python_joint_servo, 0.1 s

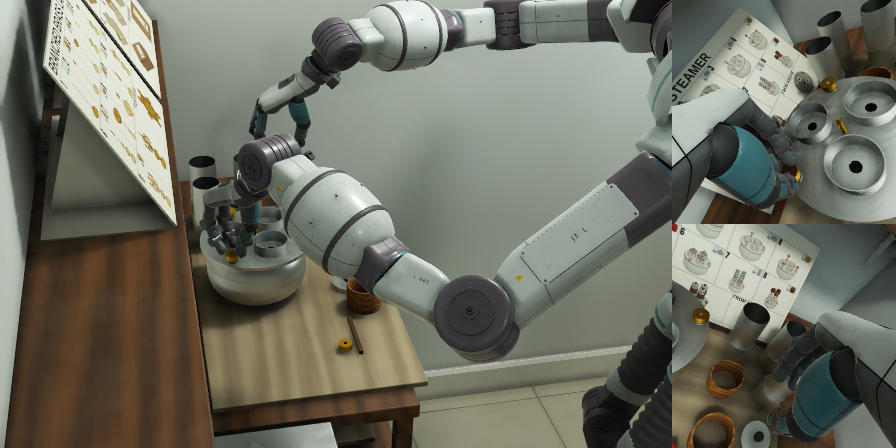R joints 72 51 -61 98 48 -67 42, 782 -269 206, -1 0 -100, 100 6 -1, 32, tips 21 31 153, 34 84 155, 9 84 154. L joints 62 25 -44 86 44 -71 9, 818 61 168, -1 -1 -100, -86 50 0, 13, tips 22 -43 153, 34 -73 155, 10 -80 157. Torso joints 539. Base. Camera 451 1608 1174, 10 -85 -52, -99 -12 1
right.servo_j([1.255, 0.884, -1.066, 1.710, 0.834, -1.178, 0.725])
right.gripper.move(0.032)
right.move_thumb(0.021, 0.031, 0.153)
right.move_index(0.034, 0.084, 0.155)
right.move_middle(0.009, 0.084, 0.154)
left.servo_j([1.090, 0.430, -0.773, 1.493, 0.771, -1.240, 0.160])
left.gripper.move(0.013)
left.move_thumb(0.022, -0.043, 0.153)
left.move_index(0.034, -0.073, 0.155)
left.move_middle(0.010, -0.080, 0.157)
torso.move(0.539)
base.move(0.000, 0.000, 0.000)

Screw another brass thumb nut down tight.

right.servo_j([1.253, 0.884, -1.066, 1.708, 0.834, -1.176, 0.724])
left.servo_j([1.058, 0.369, -0.775, 1.554, 0.430, -1.406, 0.639])
left.gripper.move(0.011)
left.move_middle(0.010, -0.076, 0.155)
